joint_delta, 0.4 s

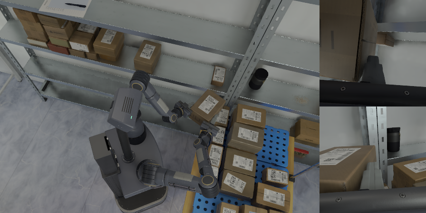R joints 29 53 50 117 -25 -42 138, 575 0 1127, 78 62 3, 62 -78 1, 0. L joints -52 23 -17 132 71 -61 -37, 470 135 1132, 88 32 -35, -36 93 -6, 0. Torso joints 576. Base. Camera -56 -548 2583, 19 45 -87, 93 -36 2

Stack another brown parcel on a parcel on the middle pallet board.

R491509509511486494499501 L499505506491477512505500 B510496479
